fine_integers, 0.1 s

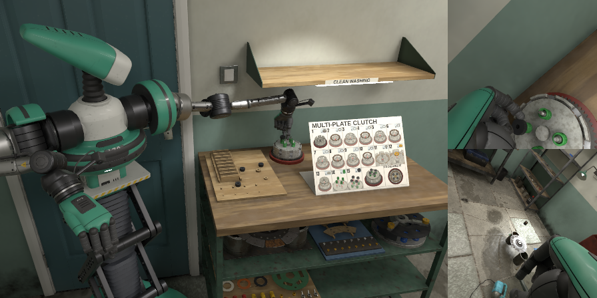R 485 -202 278, 13 2 -99, 97 21 13, 5, tips 15 32 125, 16 61 126, 7 43 74, -10 40 66, -21 39 59. L 126 852 114, 16 -13 -98, 80 -56 21, 29, tips 15 -18 125, 16 -80 126, 7 -44 74, -10 -40 66, -21 -39 60. Base. Camera 1076 -389 801, -67 59 -44, 66 75 0
48517,-20184,27802,19114,23711,1504,467,1488,3245,12457,1569,6117,12574,652,4307,7360,-1007,4008,6612,-2130,3910,5934,12612,85212,11432,26174,13589,1228,2900,1512,-1801,12472,1584,-8001,12583,654,-4401,7442,-1001,-4010,6601,-2117,-3875,6008,0,0,0

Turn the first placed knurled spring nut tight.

48537,-20234,27784,19116,23718,1510,507,1478,3255,12457,1627,6127,12578,649,4309,7372,-1013,4007,6589,-2102,3906,5937,13709,85035,11595,26181,13567,1289,2581,1591,-1822,12470,1584,-7301,12483,652,-4402,7453,-1005,-4019,6615,-2088,-3867,5999,0,-18,0
